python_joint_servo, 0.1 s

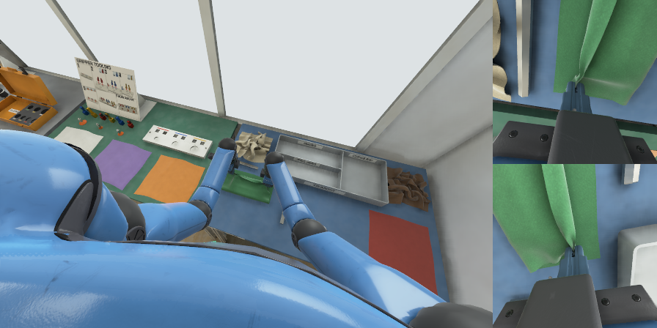R joints -30 24 58 0 -82 -59, 507 29 32, 0 0 -100, 100 -3 0, 2. L joints 2 14 74 0 -88 -93, 518 232 34, 0 0 -100, -100 2 0, 2. Torso joints 806. Base. Camera 95 20 896, 49 15 -86, 29 -96 0
right.servo_j([-0.519, 0.419, 1.021, 0.003, -1.438, -1.024])
right.gripper.move(0.002)
left.servo_j([0.037, 0.237, 1.298, -0.001, -1.530, -1.628])
left.gripper.move(0.002)
torso.move(0.806)
base.move(0.000, 0.000, 0.000)

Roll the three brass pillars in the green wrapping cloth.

right.servo_j([-0.520, 0.408, 1.050, 0.003, -1.456, -1.023])
right.gripper.move(0.000)
left.servo_j([0.037, 0.225, 1.326, -0.001, -1.546, -1.629])
left.gripper.move(0.000)
